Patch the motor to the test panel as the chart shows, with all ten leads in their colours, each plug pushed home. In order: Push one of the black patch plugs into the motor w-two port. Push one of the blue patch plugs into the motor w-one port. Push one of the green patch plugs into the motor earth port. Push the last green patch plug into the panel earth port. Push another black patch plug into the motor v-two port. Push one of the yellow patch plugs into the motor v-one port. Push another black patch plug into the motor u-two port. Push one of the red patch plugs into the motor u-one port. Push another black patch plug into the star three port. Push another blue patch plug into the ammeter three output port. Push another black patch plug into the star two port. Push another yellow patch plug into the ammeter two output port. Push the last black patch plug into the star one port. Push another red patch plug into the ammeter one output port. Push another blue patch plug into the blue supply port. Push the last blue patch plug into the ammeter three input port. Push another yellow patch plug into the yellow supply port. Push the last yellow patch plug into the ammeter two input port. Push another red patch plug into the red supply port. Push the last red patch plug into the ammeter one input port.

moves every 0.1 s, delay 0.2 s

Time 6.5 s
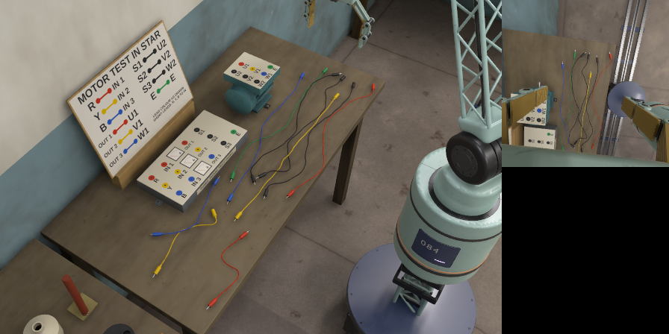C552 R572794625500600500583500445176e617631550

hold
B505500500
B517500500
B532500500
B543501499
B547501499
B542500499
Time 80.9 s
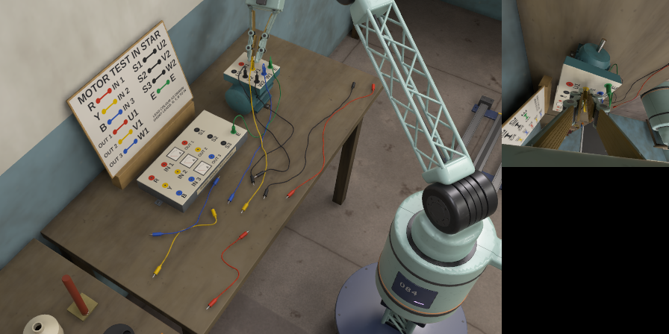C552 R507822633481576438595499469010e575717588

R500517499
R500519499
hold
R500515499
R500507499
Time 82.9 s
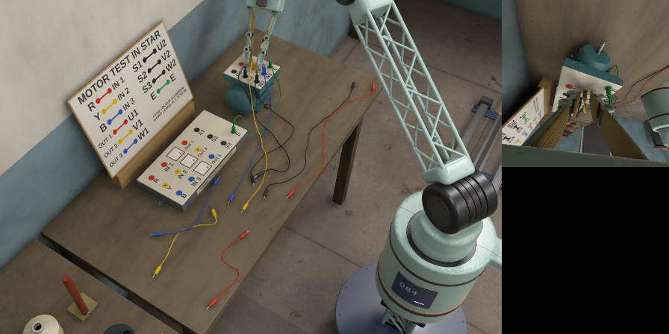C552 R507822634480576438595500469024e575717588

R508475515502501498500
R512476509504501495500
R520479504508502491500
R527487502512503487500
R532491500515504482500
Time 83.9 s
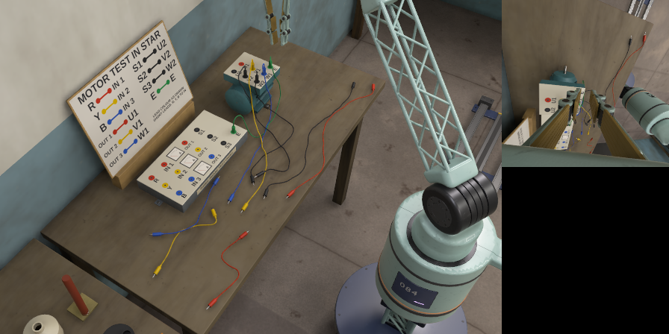C552 R531807640517595473582471451024e576692567

R527506497527498471500
R525510497527494473500
R524513497526491476500
R523517497525488479500
R523520496523485482500
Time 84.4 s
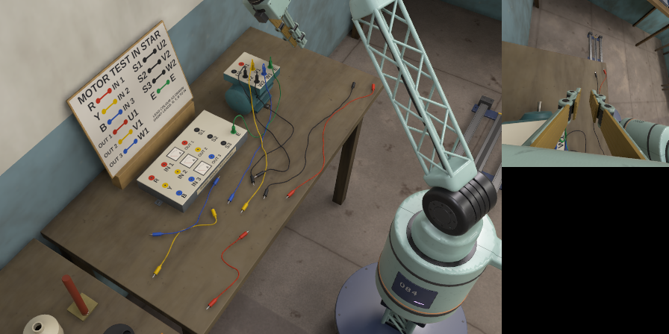C552 R546811639559579517568463437024e564684549

R524521495520483486500
R525522496517482490500
R526522496514481494500
R527523497511482498500
R528522497507483502500
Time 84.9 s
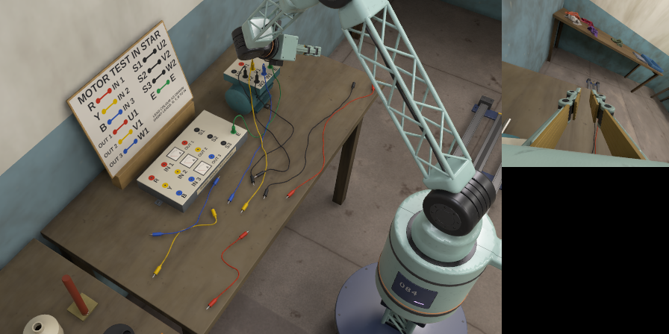C552 R559823638562550561578468447024e557684541

R529522499503485506500
R531521499501487509500
R531522501498491511500
R531521502495495512500
R530520502494498512500
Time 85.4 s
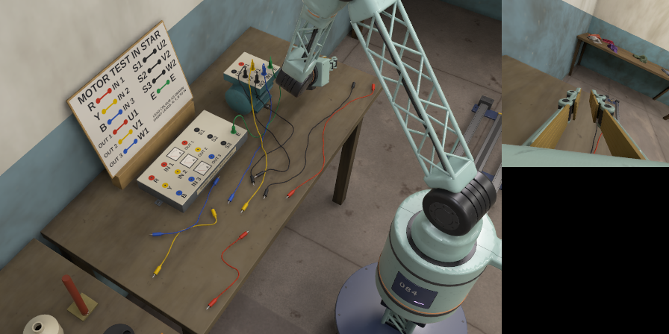C552 R575835637537549579593482467024e567680545

R530521503494500511500
R529522503494501510500
R528522503495501508500
R525522502496500506500
R522522503
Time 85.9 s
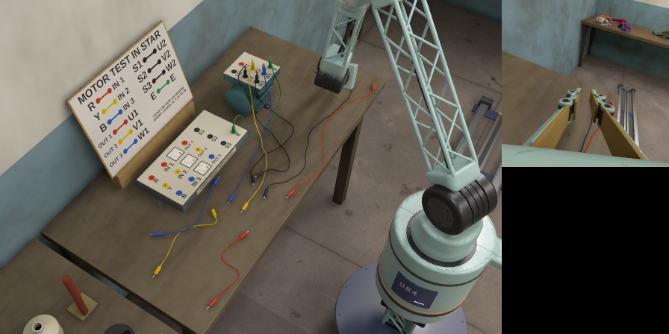C552 R591846639526562574595497470024e583679555

R517519502499500501500
R508514501
R503508500
hold
hold
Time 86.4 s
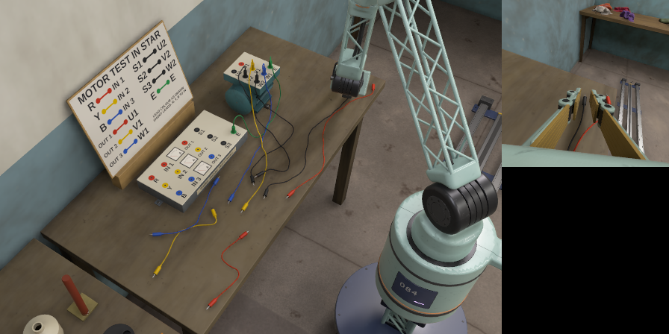C552 R598855640523564573595500470024e586684564

hold
R500500500
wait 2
R501507500
R501513500
R500516500
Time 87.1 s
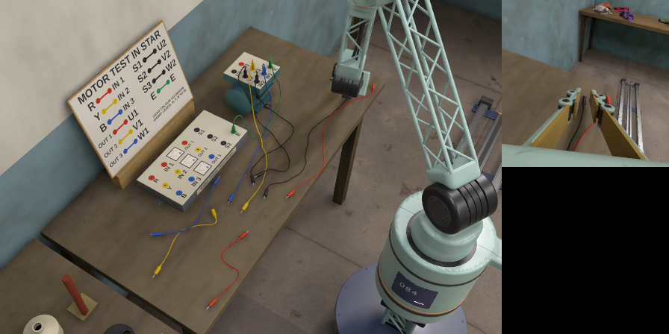C552 R598856639523564573595500470024e585685565

R500513499
R500508500
R501505500500500501476
R500502500
hold
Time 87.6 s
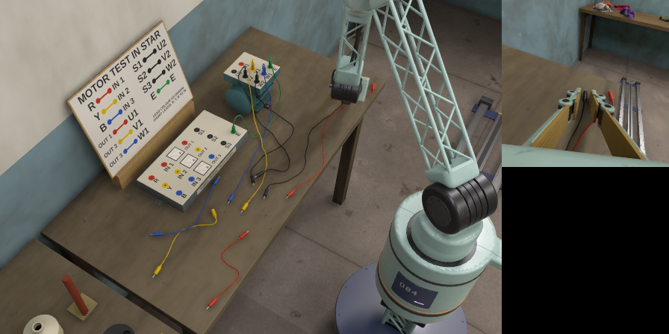C552 R599862640523564573595500470024e583690570

hold
hold
hold
hold
hold
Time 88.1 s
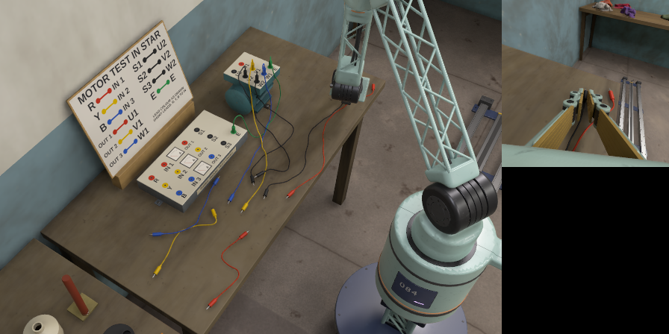C552 R599862640523564573595500470010e583690570

R500500500
R500494500
R498486499
R490475497
R480468496
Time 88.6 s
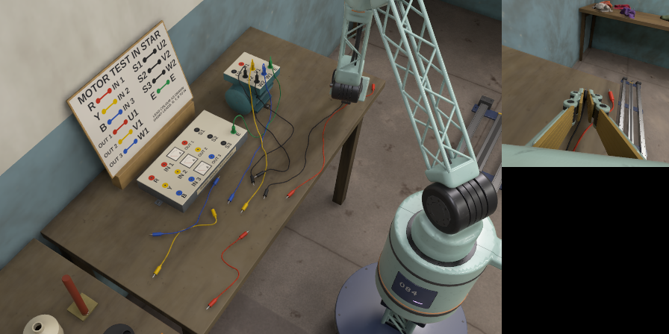C552 R598859639523564573595501470009e584688568

R470465493
R462466492
R458468491
R457469491
R458470490500500500500
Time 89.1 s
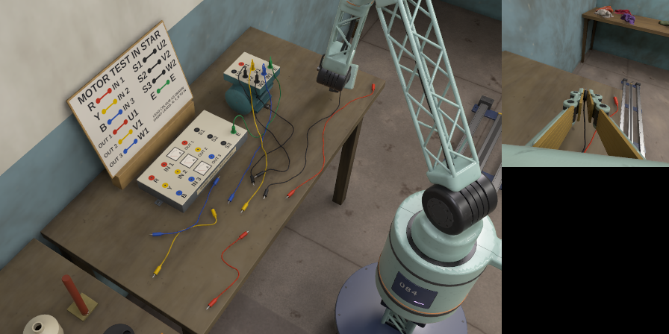C552 R581841636523564573595500469009e581674547

R458469490
R457469491
R458470492499500500500
R459468493495500502500
R462467493491499503500
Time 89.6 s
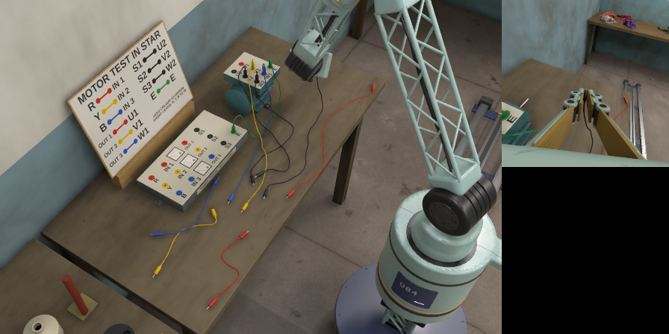C552 R558825630524565572595499468009e577666529

R469472496488499505500
R475479499487499506500
R480482500487499506500
R480482500487499505500
R480484500486500505500
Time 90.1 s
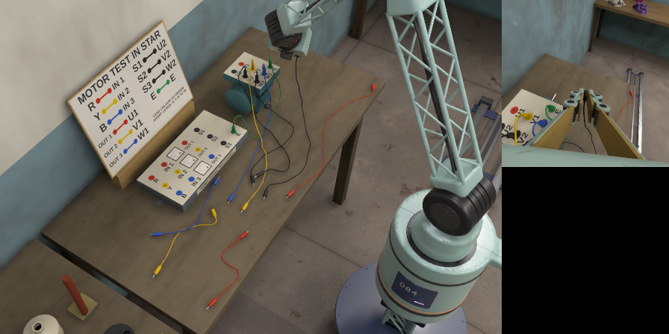C552 R542811628519580557595499469009e584659521

R480488501485500506500
R480490502484500506500
R480490502484500506500
R477491502482500506500
R473493501479500507500
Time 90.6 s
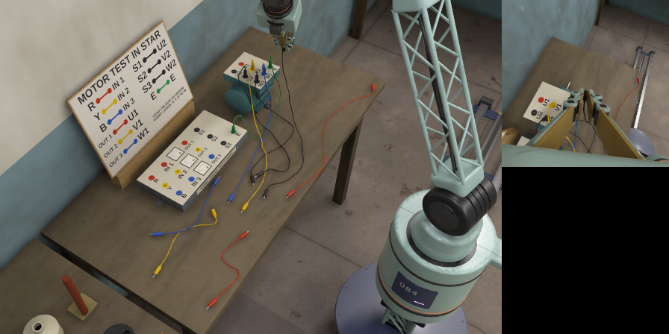C552 R530803628512594533595499469009e586660526

R469496502477500508500
R467498502475500509500
R465499503474500510500
R465502504474501510500
R469504503475501509500
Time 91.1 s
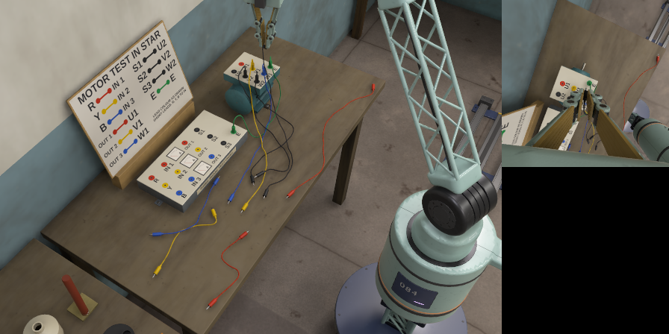C552 R511799628498600492595499470009e579674546

R471507502476501508500
R473510503477501508500
R476519503478501508500
R480528502480501507500
R486534503483501506500
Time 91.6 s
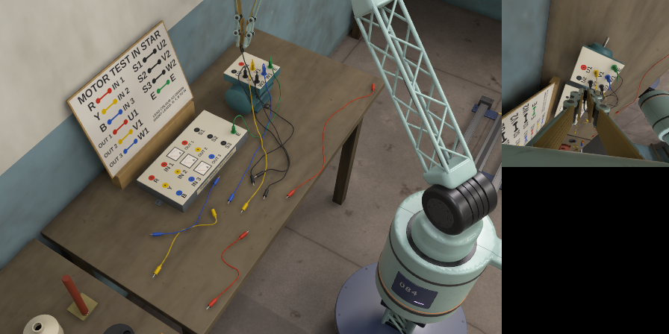C552 R494803629486587454595499470009e569701572

R494534503488501504500
R500529502493501503500
R503520501
R503511501
hold
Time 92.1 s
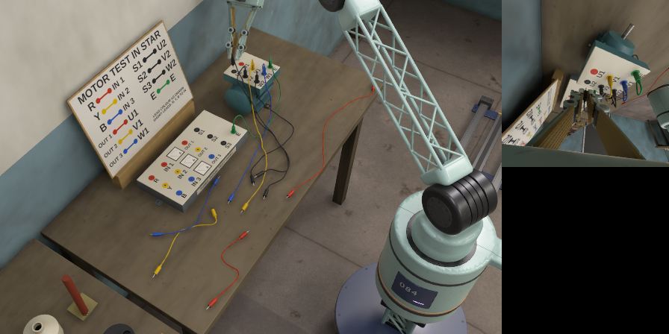C552 R490817629480576438595500470009e566720585

hold
hold
hold
hold
R500503500
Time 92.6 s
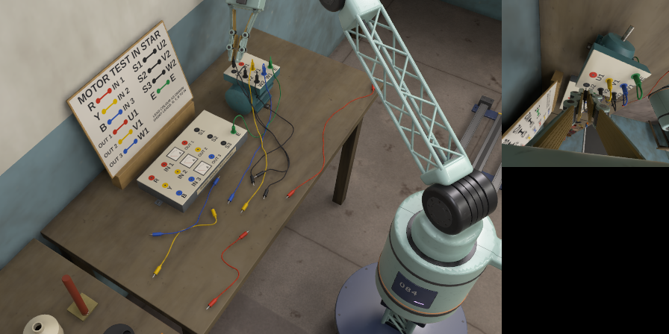C552 R490818630480577439595500469009e566719585

R500507500500500501500
R500508500
R501507500
R501508500
R500510500
R500512500
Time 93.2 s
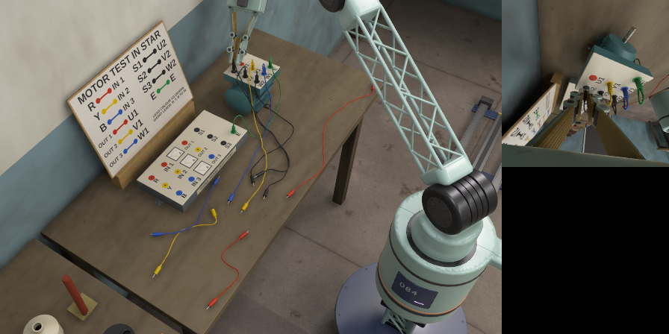C552 R491821629479576439595501469009e566720586

R500514500
R500517500
R500519500
R500516500
R500515499
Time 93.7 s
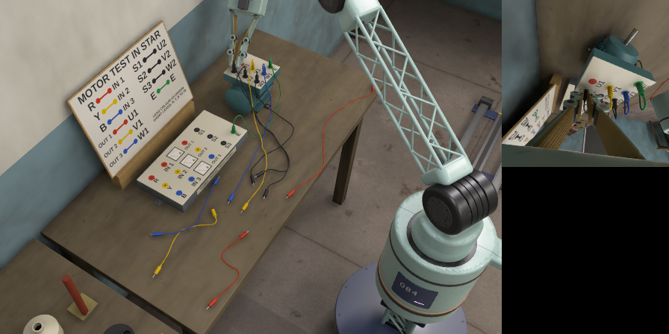C552 R491824630478575437595502469009e566723587

R500507499
R500500499
R500499499
R500499500
R500499500500500500500
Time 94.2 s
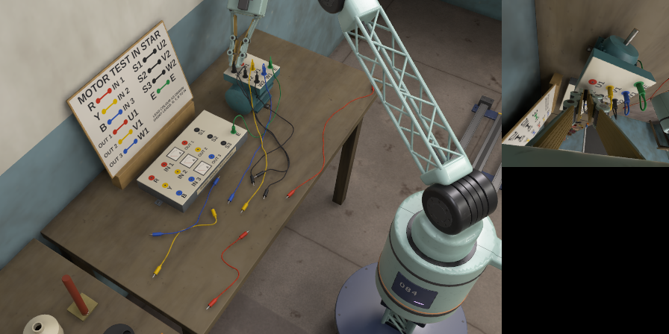C552 R491824630479576439595502469009e566720586

hold
hold
R500499500500500500515
hold
hold
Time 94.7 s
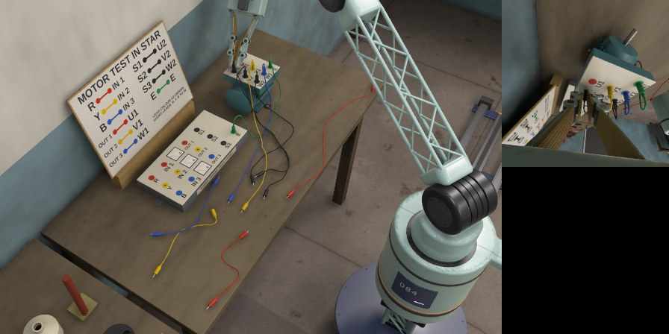C552 R491824630479577439595502469009e566720586

hold
hold
hold
R500499501
R501495504
R503489508
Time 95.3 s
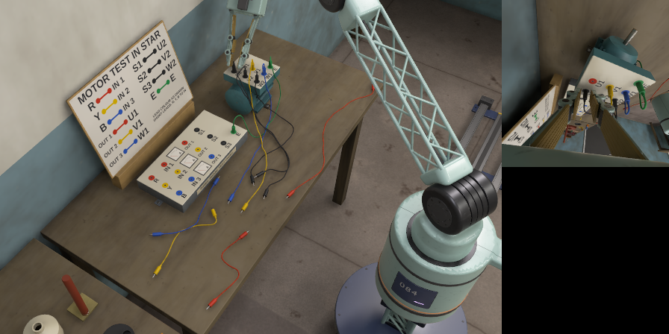C552 R490824629479577439595502469024e566720586

R505480514
R507473518501500499500
R514474513505500498500
R520479505509500497500
R528485501513500496500
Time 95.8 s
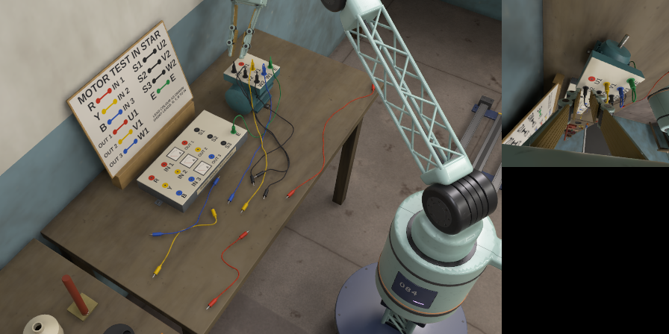C552 R493814636480578441595501469024e569718586

R533491501517500494500
R536493500519500493500
R535493500521499492500
R534495500522499492500
R535494498523499491500
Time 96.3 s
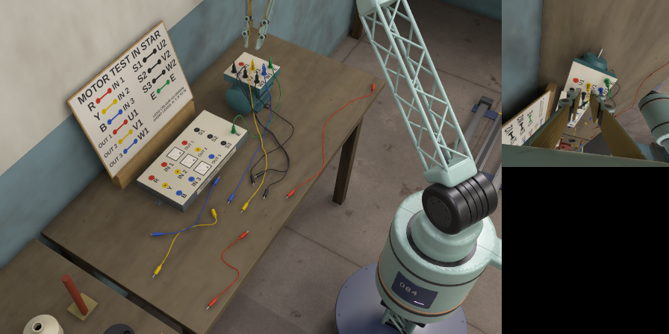C552 R510808637486592464595502469024e579691568

R537495498525500490500
R539497498526500490500
R542499498527500489500
R538501497526500490500
R531504496523500491500
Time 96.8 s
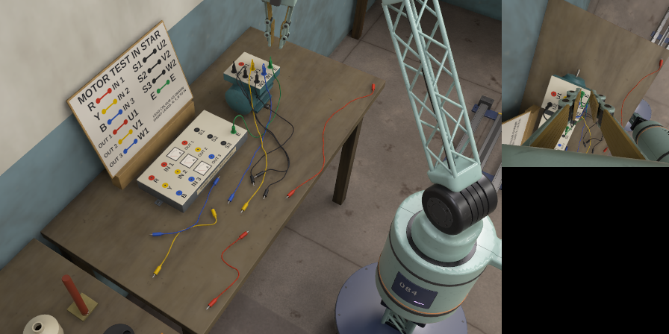C552 R530807636500600505595502469024e589667541

R527506497519500492500
R523507498517500492500
R520508497515500493500
R517510497513499494500
R517510498512500495500
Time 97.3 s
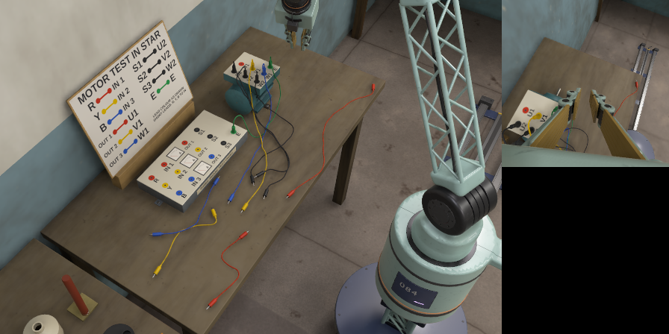C552 R546809635512591541595501470024e592658526

R517510498512500495500
R519512499512499495500
R522515499511499496500
R524517499510499496500
R529519500509499497500
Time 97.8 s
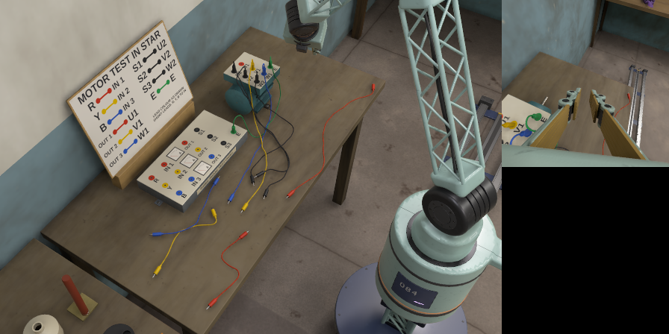C552 R557815634518578560596500472024e590659525

R535522501507498498500
R539523502503498499500
R539523502501498499500
R539523503500498499500
R539523503500498499500
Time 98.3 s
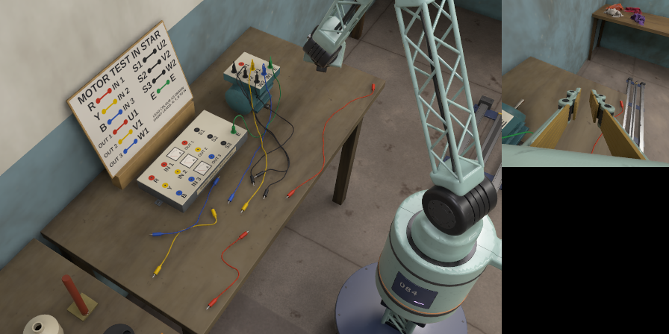C552 R575826634517570570597501475024e591662534

R539523503500498499500
R539523503500498499500
R539522503499498500500
R539523503499498500500
R538524503
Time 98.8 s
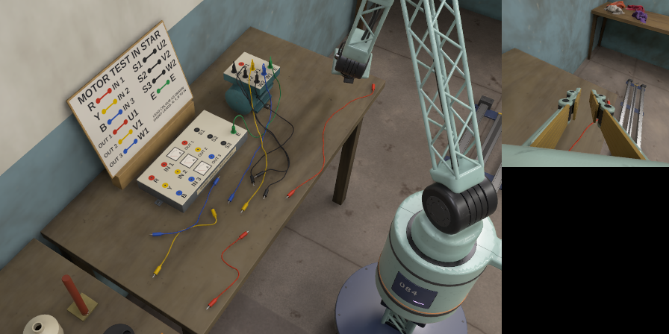C552 R596839635514569571598500481024e600667548

R536524502500499499500
R531522502
R524519501
R513514501
R506510500
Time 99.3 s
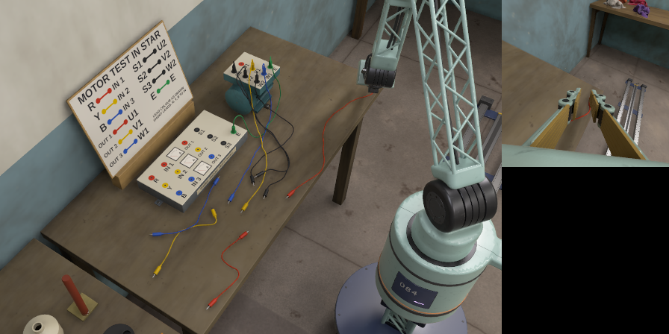C552 R615852636511570571599500484024e610676565

R501505500
R500502500
R500500500500500500500
R500500500
hold
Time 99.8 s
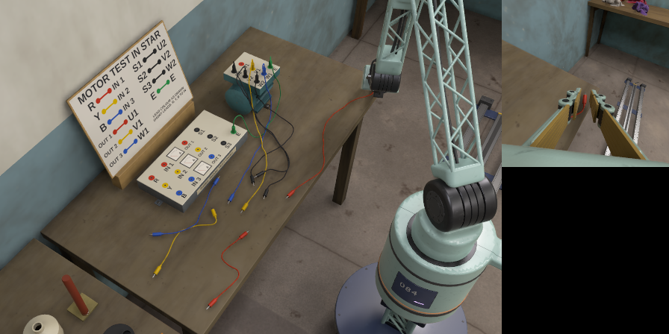C552 R617855637512570571599500483024e610679568

hold
R501507500
R501513500
R501515500
R500512499
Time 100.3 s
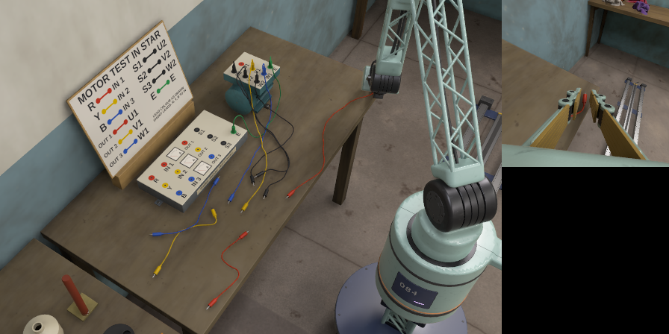C552 R617858637512570571599500483024e609681571

R500509500
R500505500500500500476
hold
R500501500
hold
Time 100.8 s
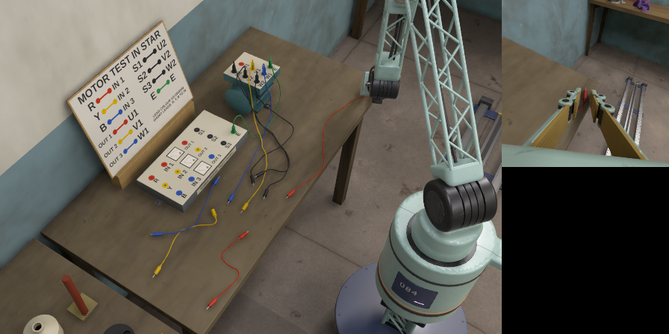C552 R618862637512569571599500483024e608685575

hold
hold
hold
hold
R500499500
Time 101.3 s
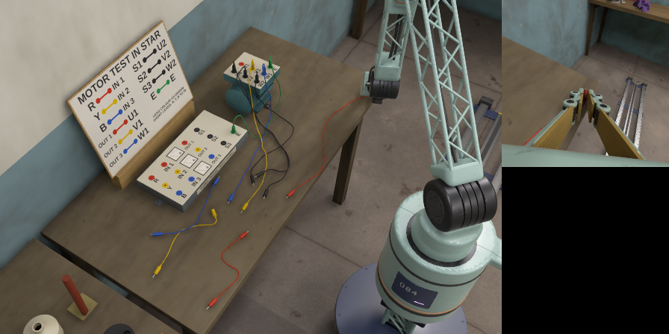C552 R618862637512569571599500483010e608685575

R499494500
R497487500
R489477499500502500500
R478469498500503500500
R464467496500505499500
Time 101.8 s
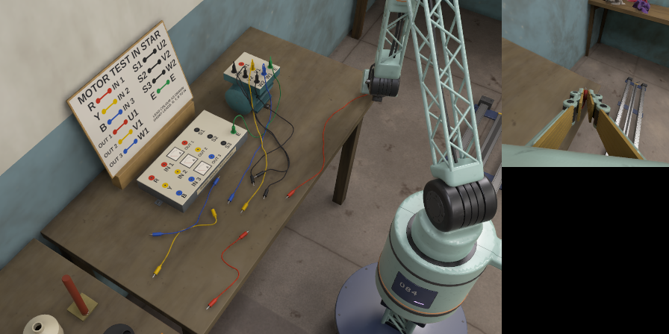C552 R616857637512569571598501482010e607680569

R455469496500507499500
R451472496500508499500
R451473496500508500500
R451474496500507501500
R452474496500507501500
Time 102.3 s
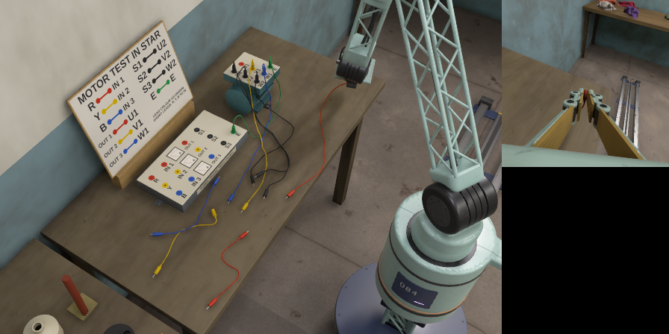C552 R592840635522569569595499470010e592669546

R452475497500508500500
R452474497499508501500
R453474497499508501500
R458474497496507503500
R463477499492506505500
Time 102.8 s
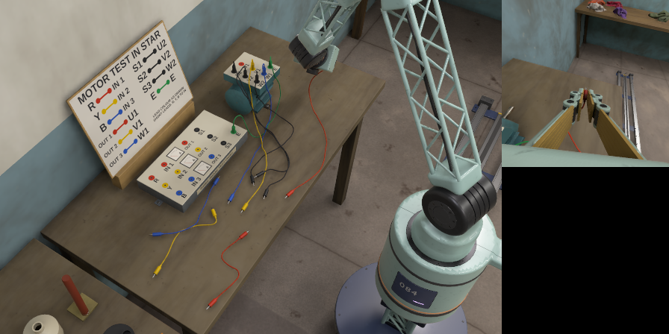C552 R566825632532571563590499456010e580666532

R469477501490505507500
R470478502488504508500
R473479502487503509500
R476481503485502510500
R479482504485502510500
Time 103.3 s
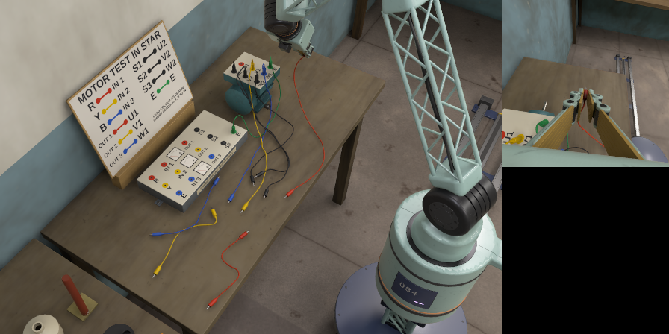C552 R547813632529585545585499447010e582663529

R477482504484502511500
R474484504482501512500
R471485505480501513500
R468487506479501514500
R464491505477501516500
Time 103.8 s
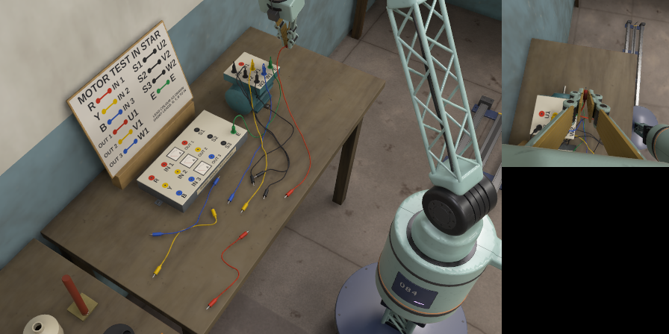C552 R531803633511598516584499446010e585666537

R460496506474500518500
R460500507473500519500
R463504507474501518500
R466507506476501517500
R472516507477501516500
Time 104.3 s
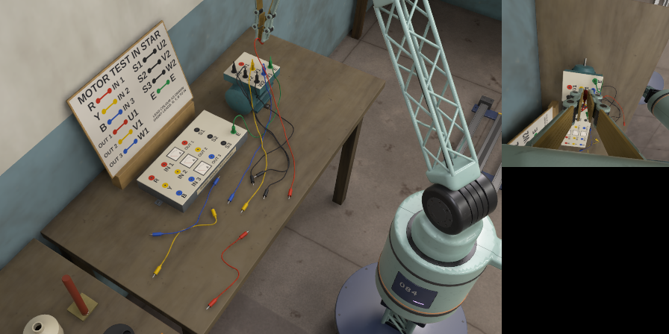C552 R509799636484595473584499446010e581685562

R480527507478502515500
R487534506480502513500
R494534504486502509500
R500531503492502505500
R503522501497501503500
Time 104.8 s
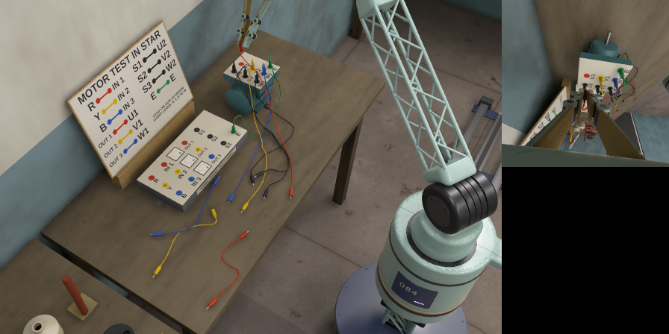C552 R497812638465574443585499447010e578712586

R503513501
hold
hold
R501501500
R501501500500500499500
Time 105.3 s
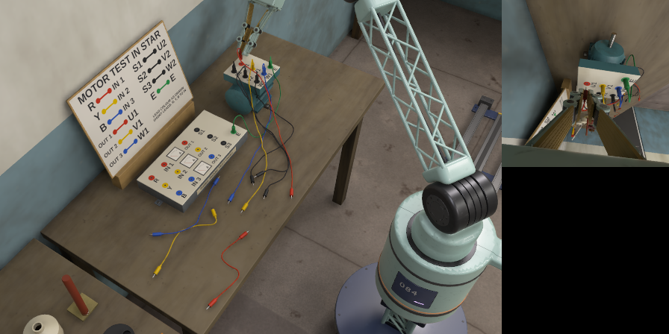C552 R498818639462572442584500446010e579715589

hold
hold
hold
R500503500
R500506501
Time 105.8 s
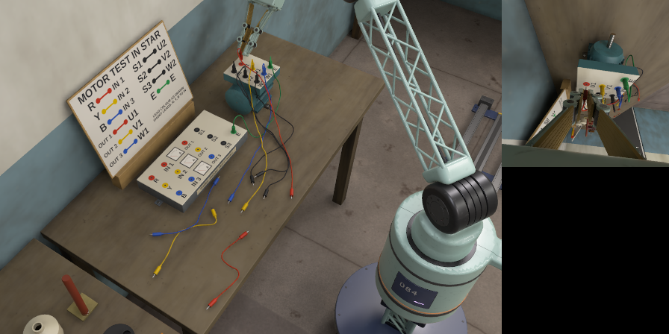C552 R498818639462572442584500446010e578715589

R500508501499500500500
R500508500
R500509500
R500510500
R500512500
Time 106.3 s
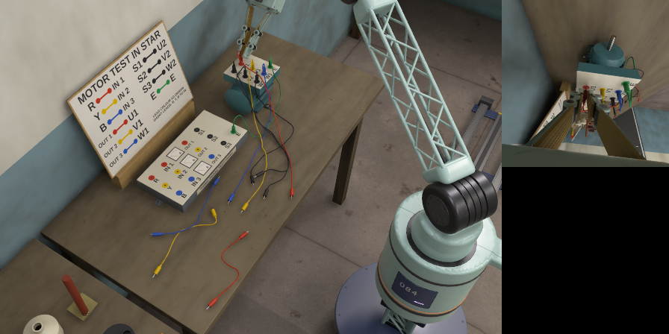C552 R498822639462571441584499446010e578718591

R500514500
R500517500
R500519500
R499517499
R499514499
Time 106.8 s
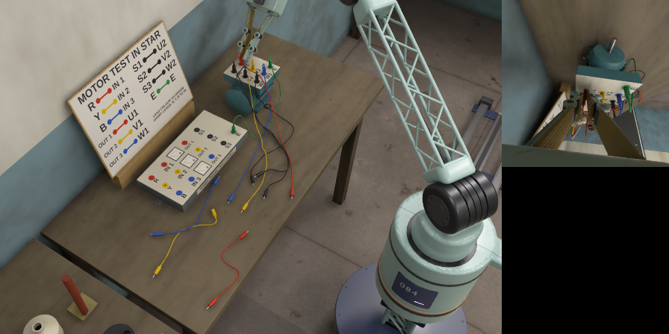C552 R498824639461569439584500446010e578720592

R499507499
R499500499
R499498499
hold
hold
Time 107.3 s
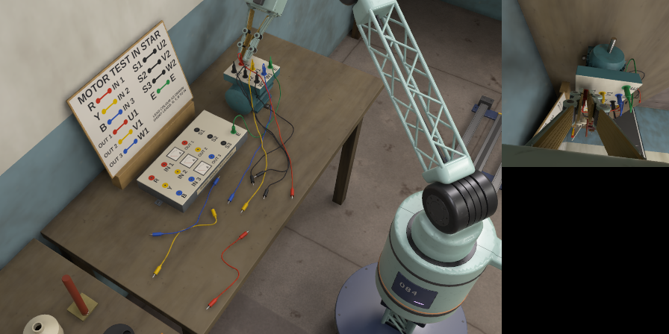C552 R498824639463572441584499446010e578718591

hold
R500500500500500500500
hold
hold
hold
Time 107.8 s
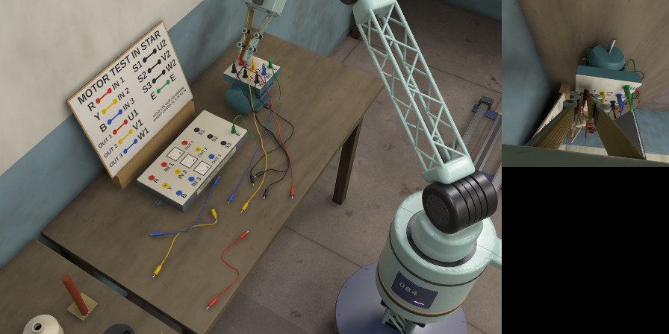C552 R498824639463572442584499446010e578718590

R500500500500500500514
hold
hold
hold
R501498501
R503494505499500501500
